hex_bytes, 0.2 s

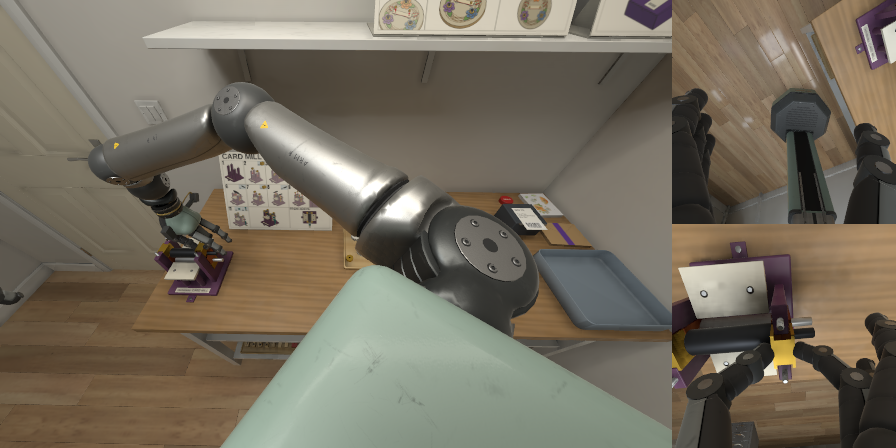R -403 540 397, 3 100 1, 100 -3 -1, 15, tips 0 -17 144, 23 77 145, 0 15 146, -23 77 146. L -547 331 84, 0 100 0, 59 0 81, 126, tips 0 76 145, 23 -74 147, 0 -74 147, -23 -74 147. Base. Head -54 48. Camera 703, 0 75 67, 100 0 0

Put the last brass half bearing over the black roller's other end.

8087FD858800800800FF8800800800800800800800800800800800800800800800800800800000800800800800800800800800800800800800800800800800800
